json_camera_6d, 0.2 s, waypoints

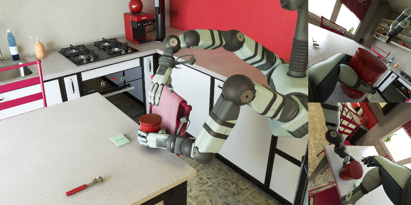R 36 -17 1147, 5 89 45, -51 41 -76, 81, tips 13 -20 98, 18 98 99, 3 99 100, -11 99 96. L -11 104 1163, -23 -27 93, 97 -14 20, 77, tips 12 6 104, 17 -85 105, 3 -82 105, -11 -84 102. Camera 1758, -4 -89 -46
{"right": {"position": [0.036, -0.017, 1.147], "rotation": [0.858, 0.194, -0.476, -0.512, 0.409, -0.755], "gripper": 0.081, "thumb": [0.013, -0.020, 0.098], "index": [0.018, 0.098, 0.099], "middle": [0.003, 0.099, 0.100], "ring": [-0.011, 0.099, 0.096]}, "left": {"position": [-0.011, 0.104, 1.163], "rotation": [-0.078, -0.952, -0.297, 0.970, -0.141, 0.197], "gripper": 0.077, "thumb": [0.012, 0.006, 0.104], "index": [0.017, -0.085, 0.105], "middle": [0.003, -0.082, 0.105], "ring": [-0.011, -0.084, 0.102]}}

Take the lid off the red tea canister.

{"right": {"position": [0.037, -0.018, 1.147], "rotation": [0.858, 0.195, -0.476, -0.512, 0.409, -0.755], "gripper": 0.081, "thumb": [0.012, -0.021, 0.098], "index": [0.018, 0.098, 0.099], "middle": [0.003, 0.099, 0.099], "ring": [-0.011, 0.100, 0.097]}, "left": {"position": [0.017, 0.084, 1.191], "rotation": [-0.058, -0.954, -0.295, 0.992, -0.088, 0.090], "gripper": 0.062, "thumb": [0.014, -0.034, 0.104], "index": [0.017, -0.065, 0.108], "middle": [0.004, -0.069, 0.105], "ring": [-0.010, -0.075, 0.103]}}
